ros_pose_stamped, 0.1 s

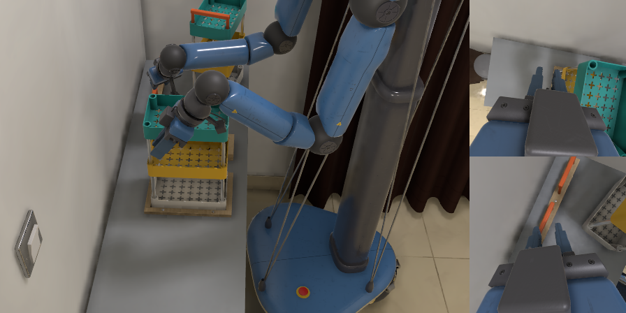R 523 -284 136, 19 -58 -80, -92 -40 7, 30. L 539 208 314, 55 -9 -83, -17 -99 0, 22. Base. Camera 532 1216 1264, -12 -71 -70, -99 14 3
right_pose: {position: {x: 0.5229, y: -0.2837, z: 0.1357}, orientation: {x: 0.798, y: -0.511, z: 0.247, w: 0.202}}
right_gripper: {position: 0.0305}
left_pose: {position: {x: 0.5393, y: 0.2083, z: 0.3136}, orientation: {x: 0.952, y: -0.080, z: 0.293, w: 0.023}}
left_gripper: {position: 0.0221}
base: {forward: 0.0000, left: 0.0000, turn_left: 0.000}

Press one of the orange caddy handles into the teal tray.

right_pose: {position: {x: 0.5329, y: -0.2996, z: 0.1263}, orientation: {x: 0.751, y: -0.573, z: 0.243, w: 0.219}}
left_pose: {position: {x: 0.5394, y: 0.2083, z: 0.3136}, orientation: {x: 0.952, y: -0.080, z: 0.293, w: 0.023}}
base: {forward: 0.0001, left: 0.0001, turn_left: 0.000}
